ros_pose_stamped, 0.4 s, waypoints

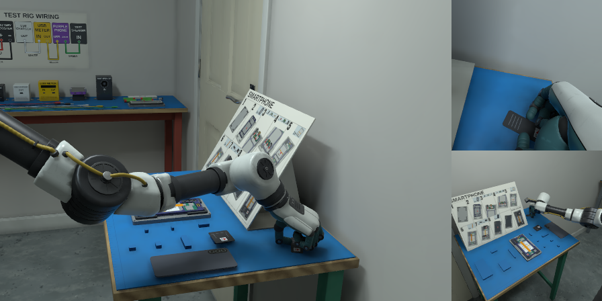R 465 -713 -4, 20 5 -98, 26 -97 0, 12, tips 17 26 107, 18 63 109, 6 44 74, -10 41 66, -21 39 60. Base. Camera -438 -890 480, 89 35 -28, 38 -92 4
pose: {position: {x: 0.4649, y: -0.7126, z: -0.0038}, orientation: {x: -0.986, y: -0.131, z: -0.105, w: 0.013}}
gripper: {position: 0.0119}
thumb: {thumb_x: 0.0173, thumb_y: 0.0263, thumb_z: 0.1068}
index: {index_x: 0.0177, index_y: 0.0626, index_z: 0.1085}
middle: {middle_x: 0.0064, middle_y: 0.0437, middle_z: 0.0742}
ring: {ring_x: -0.0098, ring_y: 0.0407, ring_z: 0.0655}
little: {little_x: -0.0214, little_y: 0.0393, little_z: 0.0599}
base: {forward: 0.0000, left: 0.0000, turn_left: 0.000}

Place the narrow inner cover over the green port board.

pose: {position: {x: 0.4656, y: -0.7125, z: -0.0061}, orientation: {x: -0.985, y: -0.138, z: -0.102, w: 0.014}}
gripper: {position: 0.0000}
thumb: {thumb_x: 0.0172, thumb_y: 0.0303, thumb_z: 0.1049}
index: {index_x: 0.0187, index_y: 0.0590, index_z: 0.1061}
middle: {middle_x: 0.0064, middle_y: 0.0438, middle_z: 0.0693}
ring: {ring_x: -0.0098, ring_y: 0.0407, ring_z: 0.0610}
little: {little_x: -0.0209, little_y: 0.0393, little_z: 0.0568}
base: {forward: 0.0000, left: 0.0005, turn_left: 0.000}
